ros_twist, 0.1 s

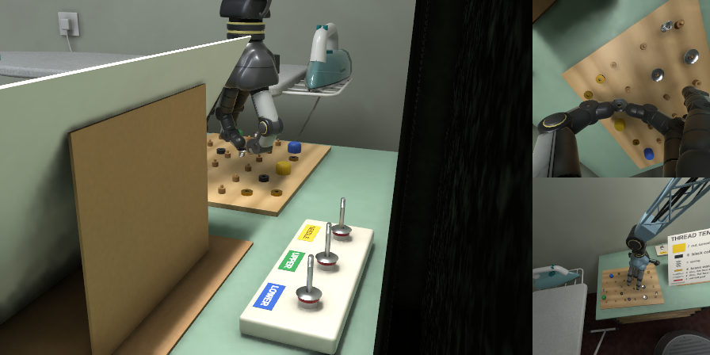R 621 236 830, 1 -1 -100, -78 63 -1, 16, tips 0 -23 158, 30 106 171, 0 16 161, -30 106 171. Camera 843 -566 1077, -21 92 -34, 97 23 2

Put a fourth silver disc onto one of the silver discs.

twist: {linear: {x: 0.207, y: -0.063, z: 0.029}, angular: {x: 0.00, y: 0.00, z: 0.00}}
gripper: {position: 0.001}
thumb: {thumb_x: 0.000, thumb_y: 0.000, thumb_z: 0.000}
index: {index_x: 0.000, index_y: 0.000, index_z: 0.000}
middle: {middle_x: 0.000, middle_y: 0.000, middle_z: 0.000}
ring: {ring_x: 0.000, ring_y: 0.000, ring_z: 0.000}
